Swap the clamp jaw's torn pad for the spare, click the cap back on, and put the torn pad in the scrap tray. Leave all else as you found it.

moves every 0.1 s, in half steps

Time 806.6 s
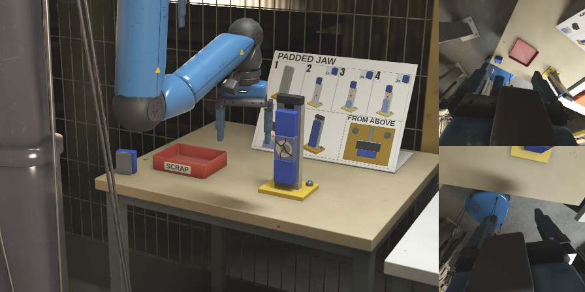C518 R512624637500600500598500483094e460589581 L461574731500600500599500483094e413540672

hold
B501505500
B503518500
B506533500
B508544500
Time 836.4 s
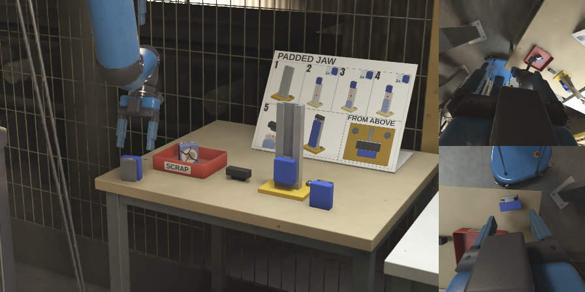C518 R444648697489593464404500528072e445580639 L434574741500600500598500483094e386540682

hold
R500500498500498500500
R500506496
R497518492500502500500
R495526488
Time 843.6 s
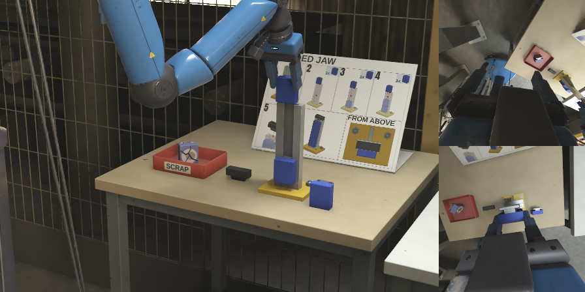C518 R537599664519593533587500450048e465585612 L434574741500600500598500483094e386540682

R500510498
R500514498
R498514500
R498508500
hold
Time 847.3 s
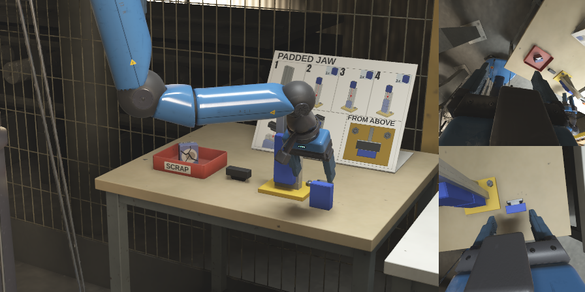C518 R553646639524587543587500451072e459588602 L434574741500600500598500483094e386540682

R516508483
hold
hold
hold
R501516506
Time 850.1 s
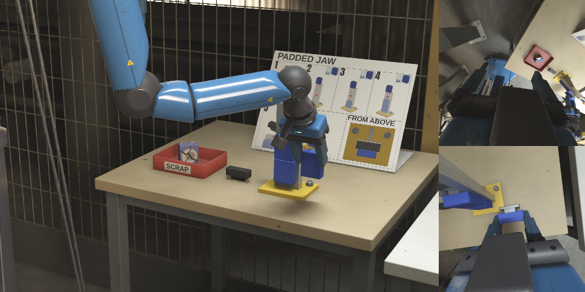C518 R550635643525587543587499450048e456588602 L434574741500600500598500483094e386540682

R456408518
R461408531
R466410541
R475412552502498500500
R483416559
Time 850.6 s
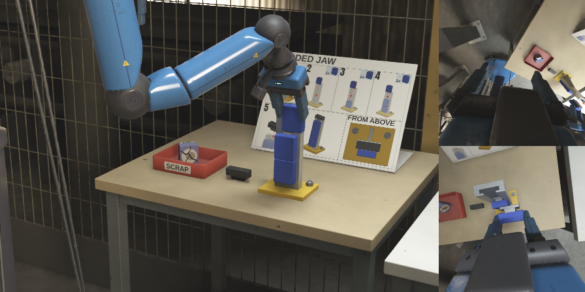C518 R540610652525587543587499450048e454589604 L434574741500600500598500483094e386540682

R487426557
R491440551
R495470538
R496500520
R499508508
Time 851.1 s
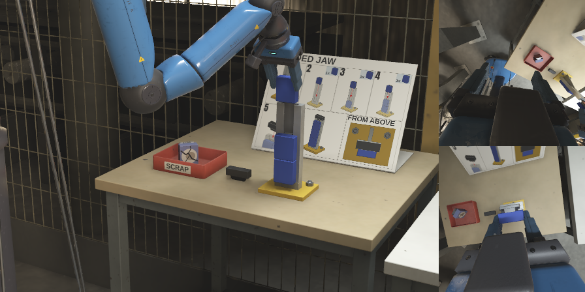C518 R537598663525587543587500451048e460587608 L434574741500600500598500483094e386540682

hold
hold
hold
R500502500
R500508500
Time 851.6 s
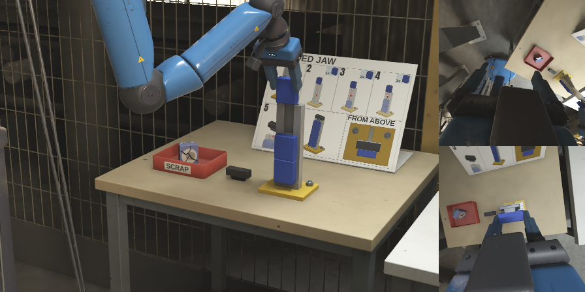C518 R538600664525587543587500451048e460587608 L434574741500600500598500483094e386540682

R498514498
R498514498
R500508500
hold
hold
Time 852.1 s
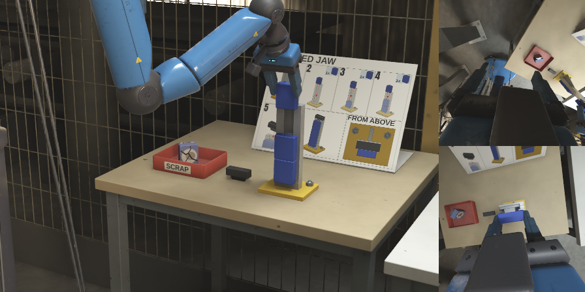C518 R537603664525587543587500451048e458588608 L434574741500600500598500483094e386540682

hold
R500526498
R500554498
R498566500
R498560500
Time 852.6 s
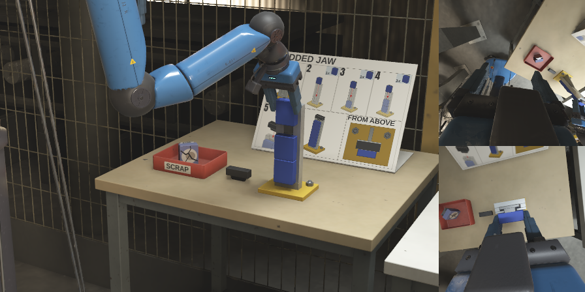C518 R538614664525587543587500451048e455588606 L434574741500600500598500483094e386540682

R498544498
R500524498
R498510500
R498502500
hold
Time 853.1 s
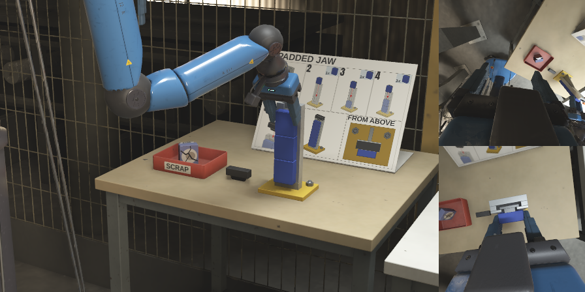C518 R538619664525586544587500451048e453589605 L434574741500600500598500483094e386540682

hold
R500500500500500500524
hold
hold
hold
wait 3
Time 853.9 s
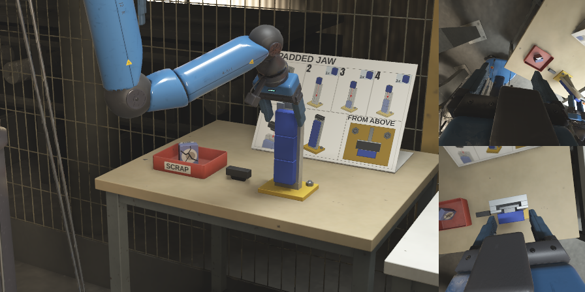C518 R538619664525586544587500451072e453589605 L434574741500600500598500483094e386540682

hold
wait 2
R488496479
R475496462500500500512
R463504469
R451516486
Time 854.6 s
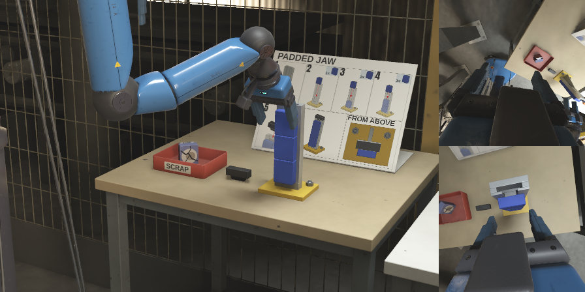C518 R531620658525586544587500451072e447589602 L434574741500600500598500483094e386540682

R437532508
R427546530
R430554542
R439558549
R451562556
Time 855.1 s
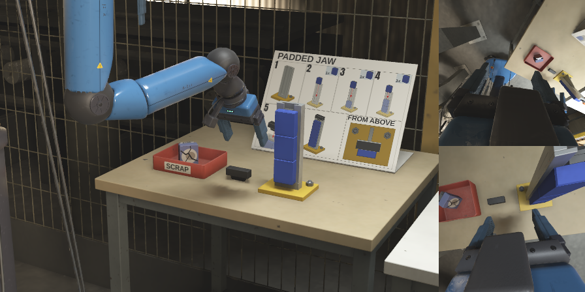C518 R513634668525586543587499451084e435589595 L434574741500600500598500483094e386540682

R462564563500500502500
R480562568
R492558570
R501546558
R504532543
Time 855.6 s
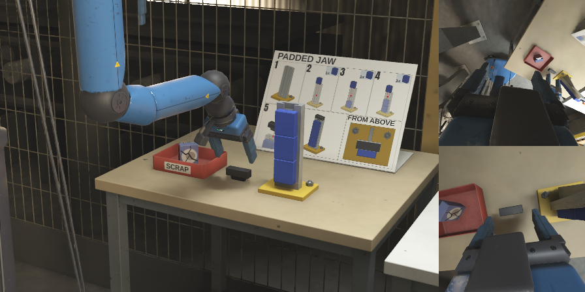C518 R509649685525587543587500451084e441589599 L434574741500600500598500483094e386540682

R502514522
hold
hold
hold
hold
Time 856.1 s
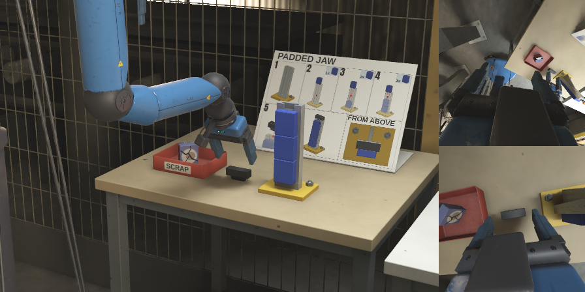C518 R510650686525587543587500451084e443589601 L434574741500600500598500483094e386540682

R505516507
R509530513
R507532513
R505530508
R503526506
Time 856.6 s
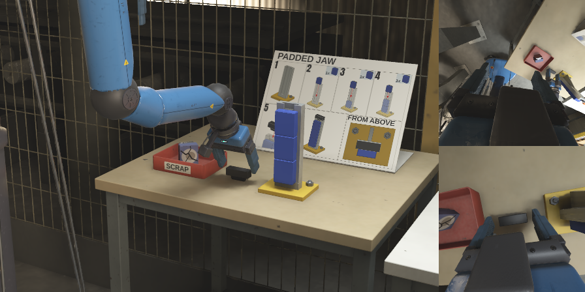C518 R511657689524587543587500451084e446589604 L434574741500600500598500483094e386540682

R502522504
R500512502
hold
hold
R500500500500500500467
hold
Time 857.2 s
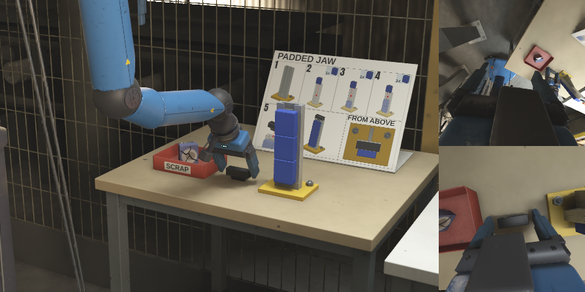C518 R511661690524587543587500451083e447589605 L434574741500600500598500483094e386540682

hold
hold
hold
hold
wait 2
R500486500
